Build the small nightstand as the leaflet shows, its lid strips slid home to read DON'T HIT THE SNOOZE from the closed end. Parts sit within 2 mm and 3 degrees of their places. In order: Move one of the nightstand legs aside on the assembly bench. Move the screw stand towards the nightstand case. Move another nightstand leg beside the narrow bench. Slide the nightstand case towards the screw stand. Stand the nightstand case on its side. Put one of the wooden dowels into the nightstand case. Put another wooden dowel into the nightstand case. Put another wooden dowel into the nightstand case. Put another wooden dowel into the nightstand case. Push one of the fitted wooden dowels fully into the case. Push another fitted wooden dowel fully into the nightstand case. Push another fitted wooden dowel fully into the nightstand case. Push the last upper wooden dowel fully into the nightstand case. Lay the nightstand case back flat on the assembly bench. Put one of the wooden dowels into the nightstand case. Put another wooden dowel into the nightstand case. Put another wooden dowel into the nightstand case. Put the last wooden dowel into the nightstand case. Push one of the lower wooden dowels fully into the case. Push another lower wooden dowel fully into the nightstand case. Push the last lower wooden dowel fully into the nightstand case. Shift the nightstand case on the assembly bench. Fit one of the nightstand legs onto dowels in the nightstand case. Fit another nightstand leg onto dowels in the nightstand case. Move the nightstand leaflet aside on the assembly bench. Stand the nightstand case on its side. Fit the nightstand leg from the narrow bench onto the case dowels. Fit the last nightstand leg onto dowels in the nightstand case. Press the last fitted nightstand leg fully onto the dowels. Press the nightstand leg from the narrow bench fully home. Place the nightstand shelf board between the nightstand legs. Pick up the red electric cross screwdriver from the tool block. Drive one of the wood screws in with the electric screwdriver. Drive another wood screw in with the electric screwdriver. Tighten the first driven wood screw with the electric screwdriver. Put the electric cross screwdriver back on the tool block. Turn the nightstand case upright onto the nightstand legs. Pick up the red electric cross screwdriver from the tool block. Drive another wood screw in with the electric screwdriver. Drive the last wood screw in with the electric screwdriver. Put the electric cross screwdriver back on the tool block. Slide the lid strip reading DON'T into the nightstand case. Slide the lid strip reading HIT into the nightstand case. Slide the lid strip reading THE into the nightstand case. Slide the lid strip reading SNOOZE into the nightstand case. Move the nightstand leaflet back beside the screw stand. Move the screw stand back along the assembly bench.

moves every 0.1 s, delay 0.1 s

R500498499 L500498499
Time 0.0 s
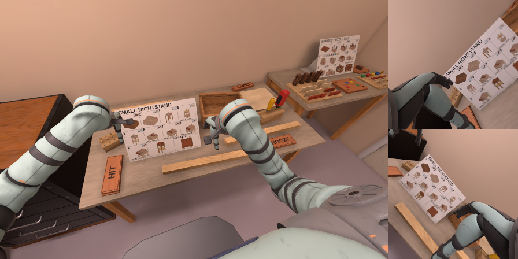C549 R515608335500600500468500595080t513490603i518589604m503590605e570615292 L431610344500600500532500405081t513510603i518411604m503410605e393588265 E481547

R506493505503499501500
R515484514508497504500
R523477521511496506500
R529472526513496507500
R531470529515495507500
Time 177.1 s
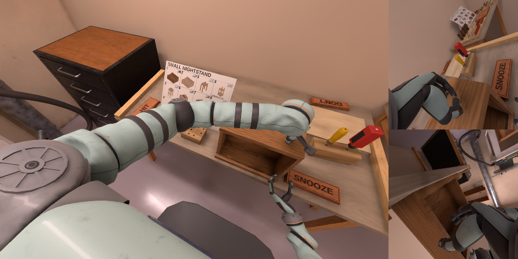C553 R583656301542472586410498544042t513512605i517567606m503567606e576622195 L581615323506600501416505446000t515471590i516455592m506463553e486579321 E527550

Lt500498499i500502499m500500499
Lt500501500i500499500m500500501
Lt500502500i500498500m500500501
L499498499t500502500i500498500
Lt500502500i500497500
Lt500506500i499492500m500500502
Lt500506501i499491500m500501505
Lt500503500i499494500m500500505
Lt500499500i499497500m499500505
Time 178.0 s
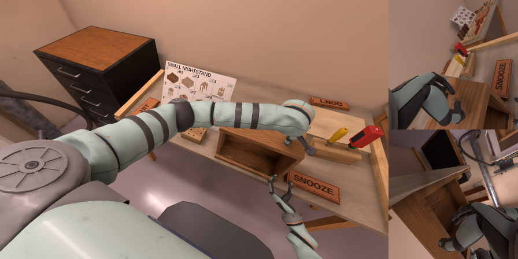C553 R583656301542472586410498544042t513512605i517567606m503567606e576622195 L581615322506600501416505446012t515479591i515445592m506463558e486579321 E527550

Lm499500504
hold
L498498500
L498494500
L498489500m500500501
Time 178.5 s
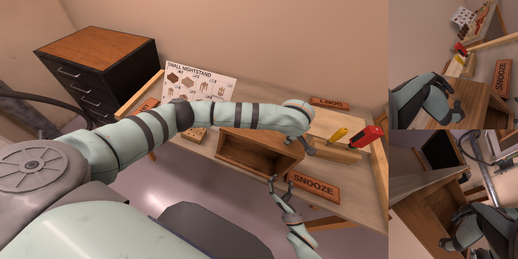C553 R583656301542472586410498544042t513512605i517567606m503567606e576622195 L581615322506600501416505446011t515477591i515444592m505463562e485579321 E527550

L499484499
L499483500
L499489500
hold
hold
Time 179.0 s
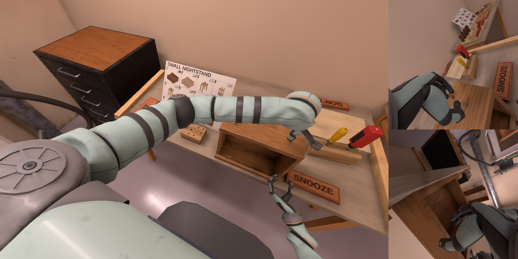C553 R583656301542472586410498544042t513512605i517567606m503567606e576622195 L581609323506600501416505446011t515477591i515444592m505463562e486576322 E527550

L498498499
Lt504498501i499497502m500500501
Lt522487501i499483507m500500514
Lt536472495i501460504m498474539
Lt535458483i504446491m498429535
Lt517453473i508459487m499413508
Lt497461474i507480488m501438487
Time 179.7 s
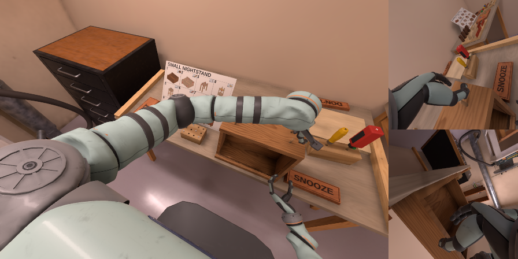C553 R583656301542472586410498544042t513512605i517567606m503567606e576622195 L581609322506600501416505446019t551452588i515404597m503437603e486576322 E527550

Lt491477484i505492493
Lt492491495i501499499m500493494
Lt497505504i495519515m499516510
Lt494519510i492548524m500562511
Lt485531510i494567517m501583482
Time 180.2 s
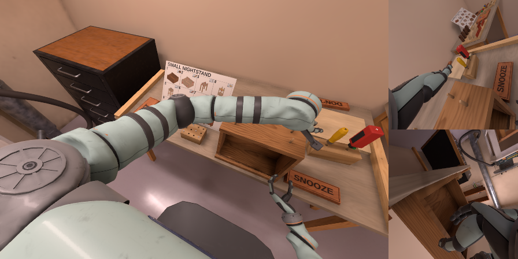C553 R583656301542472586410498544042t513512605i517567606m503567606e576622195 L581609322506600501416505446015t548418567i518393595m503387599e486576322 E527550

Lt474538501i498554506m502562462
Lt477529496i500528498m501526466
Lt485518495i500509498
Lt493509498i500503499m501502494
Lt496504498i500504499m500500495
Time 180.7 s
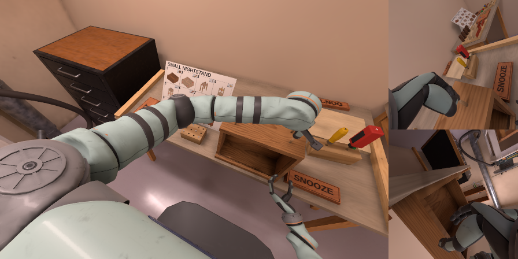C553 R583656301542472586410498544042t513512605i517567606m503567606e576622195 L581609322506600501416505446000t520459569i514455606m505463567e486576322 E527550

L498496500501500497500
L496493499502500492500i500504499
L495491498504500489500t500501499
L495489497505500486500
L494491497504500486500
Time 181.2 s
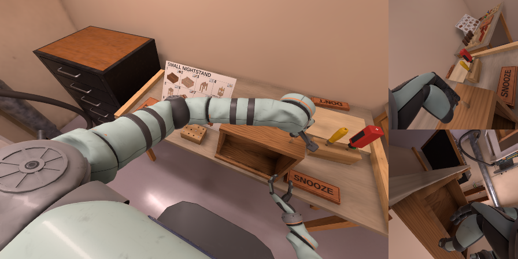C553 R583656301542472586410498544042t513512605i517567606m503567606e576622195 L581607322515599505417516446000t518462568i514459605m505463562e482578323 E527550

L495495497504500488500
L497502499503500492500
L498509499
L499509499
hold
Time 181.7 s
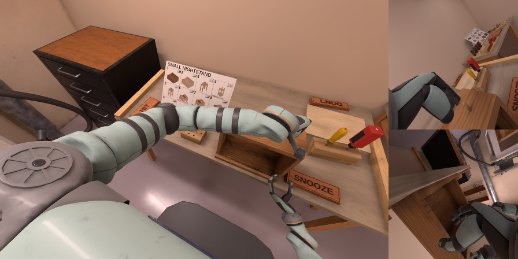C553 R583656301542472586410498544042t513512605i517567606m503567606e576622195 L580607322533594510422533447000t518463567i514460605m505463562e475585323 E527550

L499500500
hold
hold
hold
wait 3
L498502499
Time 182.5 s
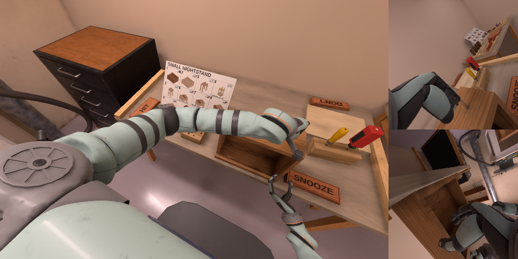C553 R583656301542472586410498544042t513512605i517567606m503567606e576622195 L580608322533594510422533447000t518463567i514460605m505463562e475586323 E527550

L498506499
L499508499
L499510500
L499513500
L500515500
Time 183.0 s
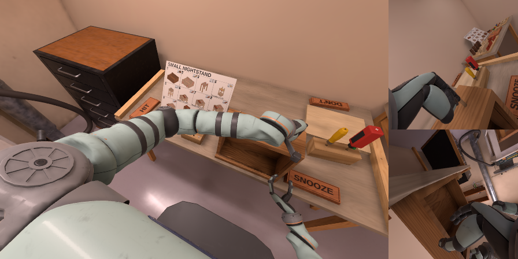C553 R583656301542472586410498544042t513512605i517567606m503567606e577622195 L580611322533594511422534447000t518463567i514459605m505463562e475587323 E527550

L500515501
L501515501
L501515501
L501515501i500502499
hold
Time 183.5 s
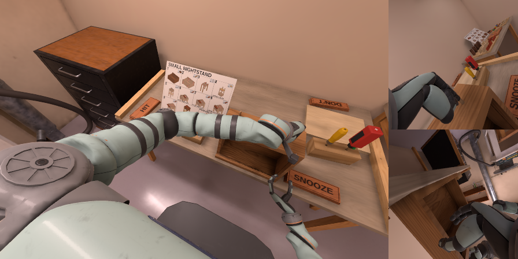C553 R584656302542472586410498544042t513512605i517567606m503567606e577623196 L580613322534593511422535448000t518463567i514458605m505463562e475589323 E527550

L502516502i501504499
Li501505498
Li501505498
L502516502i501505499
hold
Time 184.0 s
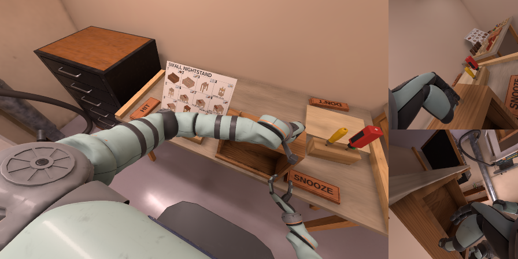C553 R584656302542472586410498544042t513512605i517567606m503567606e578623196 L580613322535593511422535448000t518463567i514457605m505463562e475589323 E527550

hold
L502504501
L503492503i501506498
L506481510499500501500
L507475516i500502499
L508482520i499499501
